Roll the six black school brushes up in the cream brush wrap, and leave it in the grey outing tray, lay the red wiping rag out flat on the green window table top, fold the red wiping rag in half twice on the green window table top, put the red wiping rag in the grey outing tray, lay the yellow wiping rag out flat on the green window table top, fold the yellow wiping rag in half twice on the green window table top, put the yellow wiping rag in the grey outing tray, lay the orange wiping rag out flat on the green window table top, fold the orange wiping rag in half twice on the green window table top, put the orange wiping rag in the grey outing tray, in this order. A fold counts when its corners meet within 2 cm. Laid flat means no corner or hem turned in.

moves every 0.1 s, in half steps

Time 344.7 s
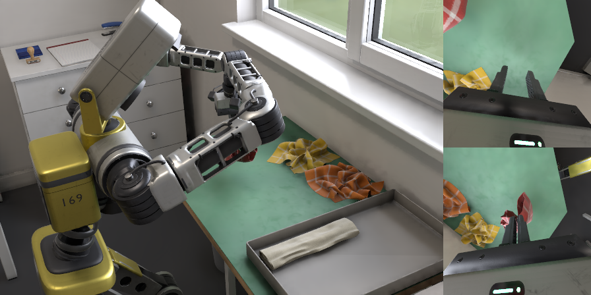C530 R500679572500600500402500478005e514628502 L499698623500600500455500589040e428636635

R496544488500472500500
R496542488500472500500
R496542488500474500500
R506536489500484500500
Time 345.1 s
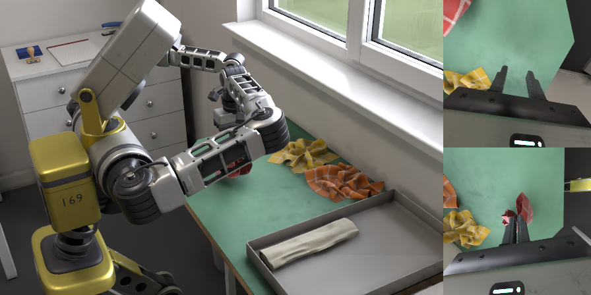C530 R499688570500600500409500460005e517633500 L499698623500600500455500589040e428636635

R513530492
R518526491
R518528491
R520526492
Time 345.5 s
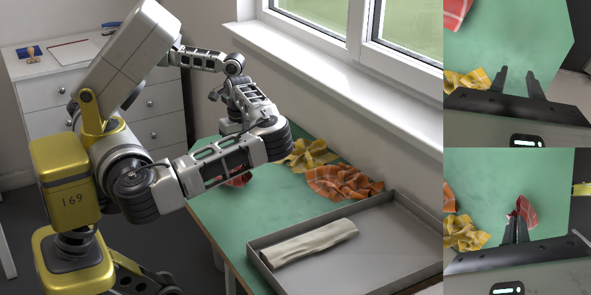C530 R503694568500600500409500459005e519637498 L499698623500600500455500589040e428636635

R520526492
R520526492e505508491
R520526492e504508493
R520524492e506510489
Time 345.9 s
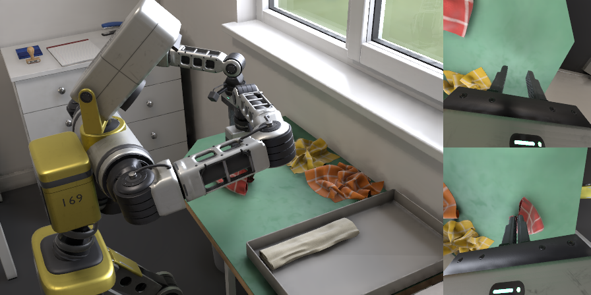C530 R507699566500600500409500459005e520639496 L499698623500600500455500589040e428636635

R520524492e506512489
R522526493
R522526493
R520526492
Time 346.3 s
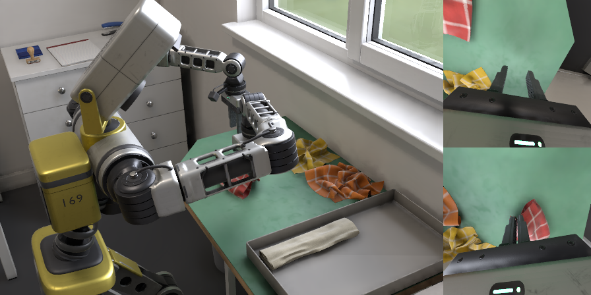C530 R512705565500600500409500459005e521642494 L499698623500600500455500589040e428636635

R520524492
R522526493
R522526493
R520526492
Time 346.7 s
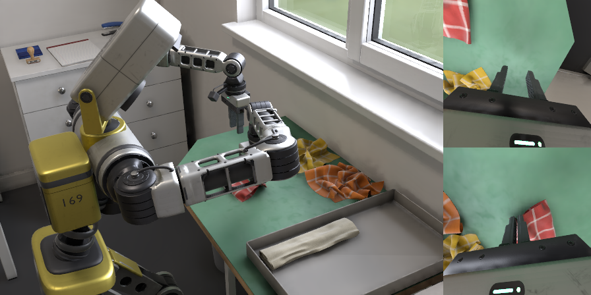C530 R516710563500600500409500459005e522645492 L499698623500600500455500589040e428636635

R519526494
R517528493
R515526494
R510516497
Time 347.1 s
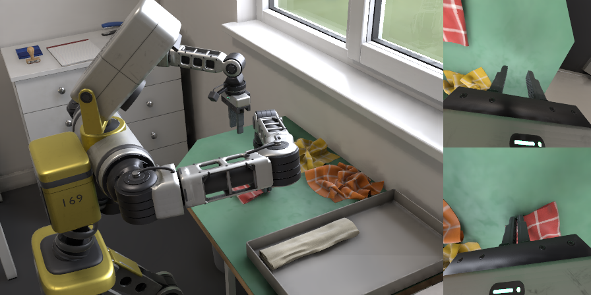C530 R519716562500600500409500459005e523648491 L499698623500600500455500589040e428636635

hold
hold
R500500500
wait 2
R500504500
R500506500500500500510
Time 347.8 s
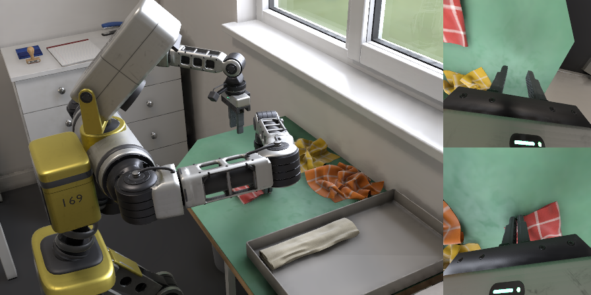C530 R520716562500600500409500459007e523649491 L499698623500600500455500589040e428636635

hold
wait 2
R501500498
R502500494
R503500492
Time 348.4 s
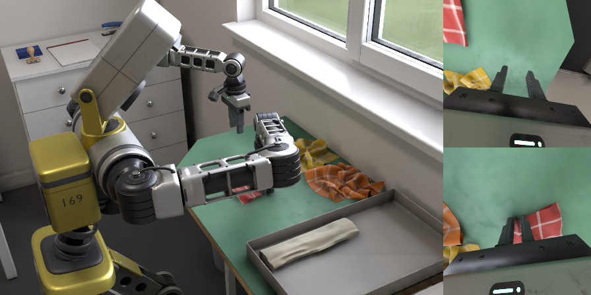C530 R520717561500600500409500459015e523649490 L499698623500600500455500589040e428636635

R505500491
R504502493
R501504496
R501508498
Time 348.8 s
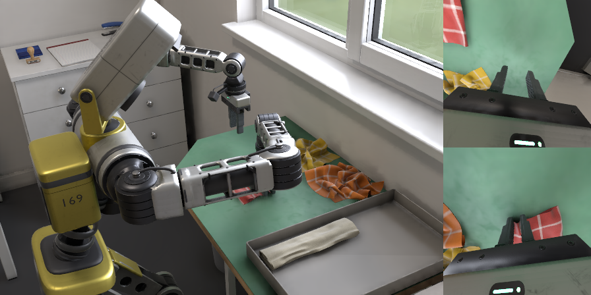C530 R521717560500600500409500459015e523649489 L499698623500600500455500589040e428636635

R500510500
R500508500
R500506500
R500506500500500500493
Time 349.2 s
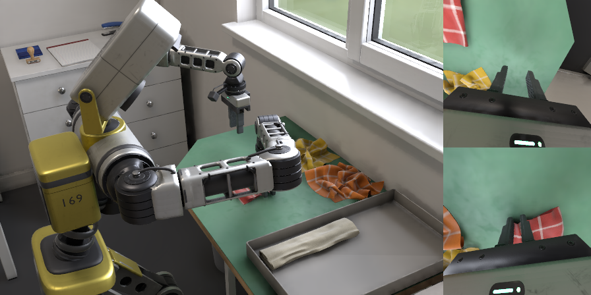C530 R521718560500600500409500459014e523650489 L499698623500600500455500589040e428636635

R500506500500500500493
R500506500500500500495
hold
hold
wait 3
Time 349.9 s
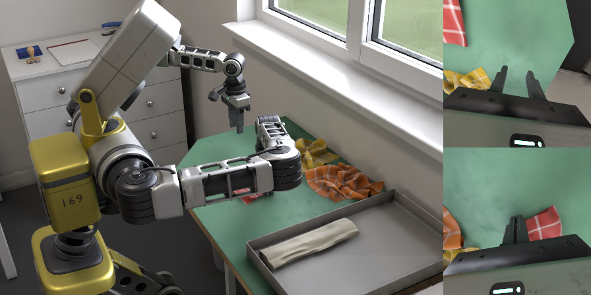C530 R521718560500600501409500459003e523650489 L499698623500600500455500589040e428636635

R501502498e499492502
R500494500
R500486500
R499474502
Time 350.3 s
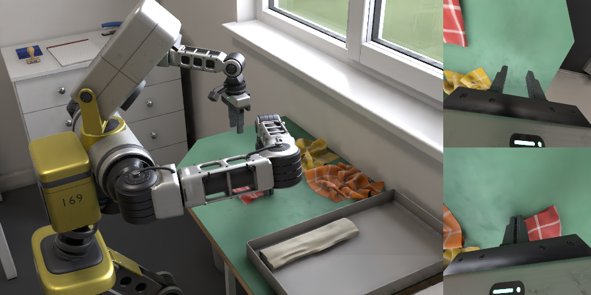C530 R521717560500600500409500459003e523648489 L499698623500600500455500589040e428636635

R499468502
R499464502
R499466502
R499466502
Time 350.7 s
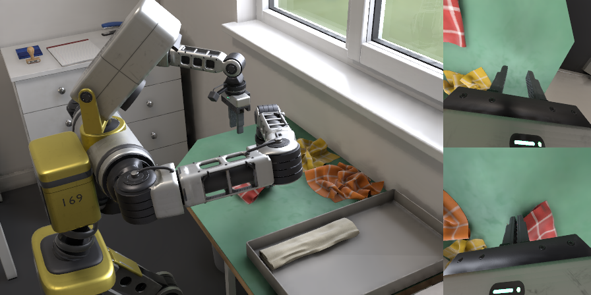C530 R521710560500600500409500459003e523645489 L499698623500600500455500589040e428636635

R499470502
R499476502
R499482502
hold
